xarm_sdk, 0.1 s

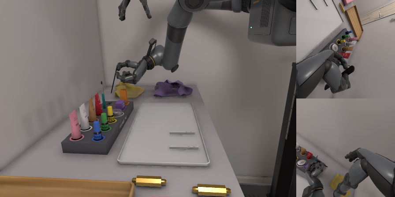R 603 -70 1176, 0 0 -100, 100 0 0, 96, tips 17 -13 122, 29 106 123, 6 107 125, -18 107 121. L 677 35 957, 98 18 4, 10 -71 70, 6, tips 16 -29 108, 25 -58 109, 6 -44 66, -13 -41 59. Camera 428 842 1108, 14 -94 -31, -99 -13 -4
right.set_servo_cartesian([602.7, -69.5, 1176.1, -180.0, 0.0, 90.0])
right.set_gripper_position(850)
right.move_thumb(16.8, -12.7, 121.9)
right.move_index(29.1, 105.9, 123.5)
right.move_middle(5.6, 107.0, 124.6)
right.move_ring(-18.0, 106.8, 121.1)
left.set_servo_cartesian([677.4, 35.2, 956.8, 86.7, -45.5, 103.0])
left.set_gripper_position(53)
left.move_thumb(16.0, -28.7, 107.9)
left.move_index(24.9, -58.1, 109.5)
left.move_middle(5.6, -44.4, 66.4)
left.move_ring(-13.4, -41.5, 59.2)

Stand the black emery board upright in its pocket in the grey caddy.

right.set_servo_cartesian([602.7, -69.4, 1175.8, -180.0, 0.0, 90.0])
left.set_servo_cartesian([691.8, 32.9, 965.3, 94.6, -56.4, 92.8])
left.set_gripper_position(22)
left.move_thumb(16.2, -29.9, 106.8)
left.move_index(24.9, -54.2, 107.5)
left.move_middle(5.6, -43.9, 66.3)
left.move_ring(-13.5, -41.4, 59.5)
